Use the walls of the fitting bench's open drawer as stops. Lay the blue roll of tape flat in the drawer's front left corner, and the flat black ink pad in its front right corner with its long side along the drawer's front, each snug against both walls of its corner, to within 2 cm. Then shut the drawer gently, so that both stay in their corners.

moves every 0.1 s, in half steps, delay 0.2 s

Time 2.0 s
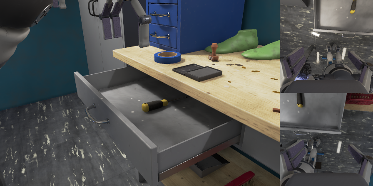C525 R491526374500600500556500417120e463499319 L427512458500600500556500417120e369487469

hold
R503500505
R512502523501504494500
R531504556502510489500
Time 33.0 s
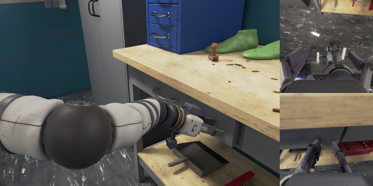C525 R549597391579550536542500409034e477544313 L427512458500600500556500417120e369487469

R508500505
R509500506
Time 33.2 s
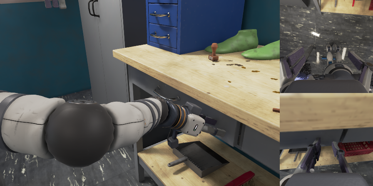C525 R550597391579550536542500409034e477544314 L427512458500600500556500417120e369487469

R509500506
R510500505
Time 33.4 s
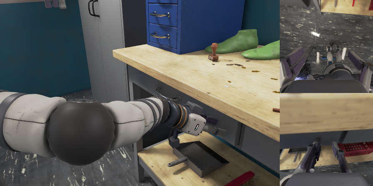C525 R551597392579550536542500409034e478544315 L427512458500600500556500417120e369487469

R509500503
R510500505
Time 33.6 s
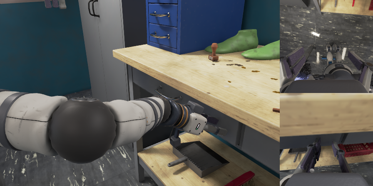C525 R552597392579550536542500409034e478544316 L427512458500600500556500417120e369487469

R501502502500500500500
R502500499
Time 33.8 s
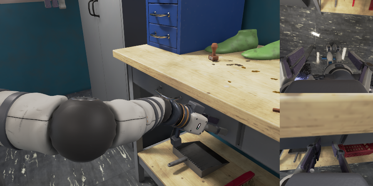C525 R552597392578550536542500409034e478544316 L427512458500600500556500417120e369487469

hold
hold
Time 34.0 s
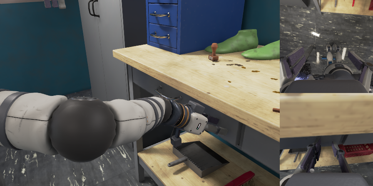C525 R552597392578550537542500409034e478544316 L427512458500600500556500417120e369487469

hold
hold
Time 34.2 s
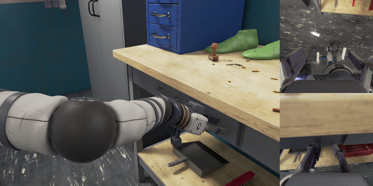C525 R552597392578550536542500409034e478544315 L427512458500600500556500417120e369487469

R487500492
R469498482500502500540
R446494468500502500540
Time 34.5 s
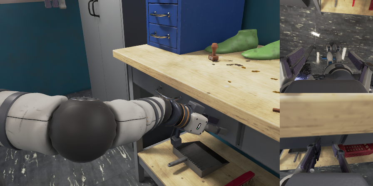C525 R552597392578550536542500409034e478544315 L427512458500600500556500417120e369487469

R432486461500500500540
R426482455500500500540
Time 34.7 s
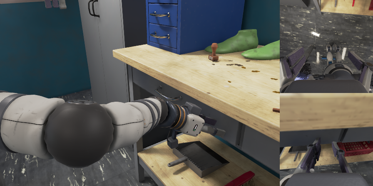C525 R547596389579550536542500409034e476543311 L427512458500600500556500417120e369487469

R427480457500500500540
R443482468500500500540
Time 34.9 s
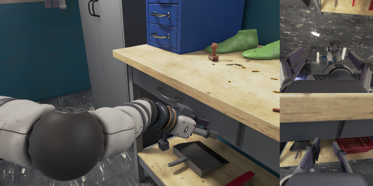C525 R539595385579550536542500409059e473543304 L427512458500600500556500417120e369487469

R461488477500500500540
R481494489500500500527
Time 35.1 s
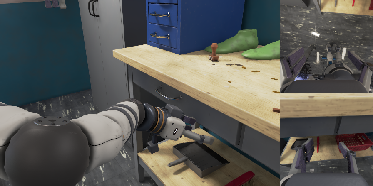C525 R534593382579550536542500409083e471543301 L427512458500600500556500417120e369487469

hold
hold
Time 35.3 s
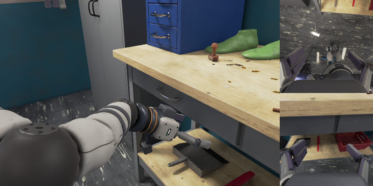C525 R531592380579550536542500409120e469543297 L427512458500600500556500417120e369487469

hold
hold
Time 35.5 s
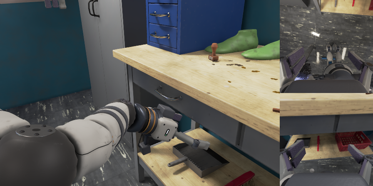C525 R531592380579550536542500409120e469543297 L427512458500600500556500417120e369487469

hold
hold
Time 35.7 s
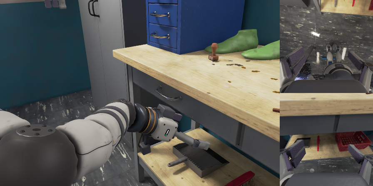C525 R531592380579550536542500409120e469543297 L427512458500600500556500417120e369487469

hold
hold
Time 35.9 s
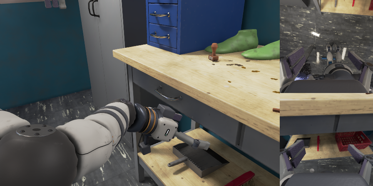C525 R531592380579550536542500409120e469543297 L427512458500600500556500417120e369487469

hold
hold
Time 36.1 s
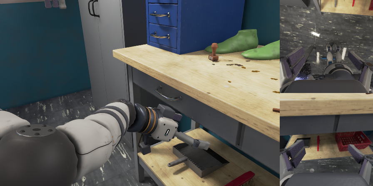C525 R531592380579550536542500409120e469543297 L427512458500600500556500417120e369487469

done
